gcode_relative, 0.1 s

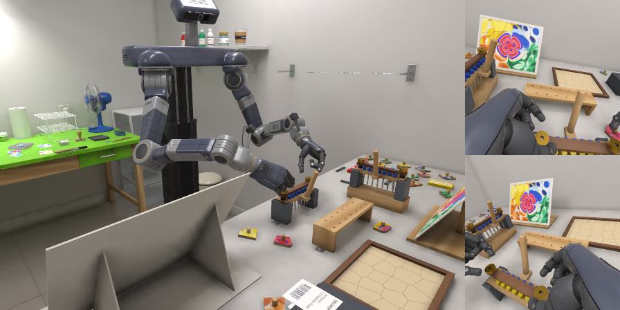R 596 -77 135, -14 71 -69, 98 18 0, 22, tips 15 21 125, 15 73 125, 6 43 74, -10 40 66, -21 39 60. L 594 79 137, 22 -69 -69, -95 -30 -1, 22, tips 15 -21 125, 15 -73 125, 6 -43 74, -10 -40 66, -21 -39 60. Base. Camera 1140 -816 509, -69 66 -29, 69 72 -1

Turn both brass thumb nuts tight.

T1 G91 G1 X0.3 Y-0.3 Z-1.2 A3.2 B0.8 C1.1 S21.7
T2 G91 G1 X-0.7 Y0.6 Z-1.6 A-3.0 B-1.2 C3.7 S22.1
